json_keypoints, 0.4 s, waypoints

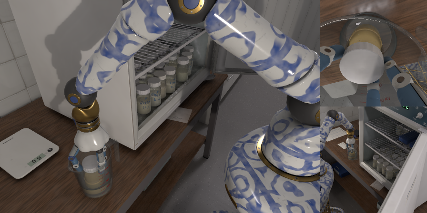R 545 -167 29, -1 3 -100, -100 5 1, 42, tips 0 -52 148, 13 13 156, -14 7 155. Camera 470 319 576, -18 -79 -59, -98 22 1
{"arm": {"points": [546.1, -170.9, 148.9, 575.7, -168.6, 28.6, 514.2, -165.4, 29.4], "thumb": [0.0, -51.8, 148.4], "index": [13.3, 13.1, 155.9], "middle": [-14.0, 7.5, 155.0]}}

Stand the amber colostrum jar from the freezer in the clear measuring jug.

{"arm": {"points": [546.0, -170.5, 148.9, 580.2, -168.6, 28.7, 510.0, -164.9, 29.3], "thumb": [0.0, -72.4, 141.7], "index": [8.9, 7.7, 154.4], "middle": [-12.8, 8.2, 154.9]}}
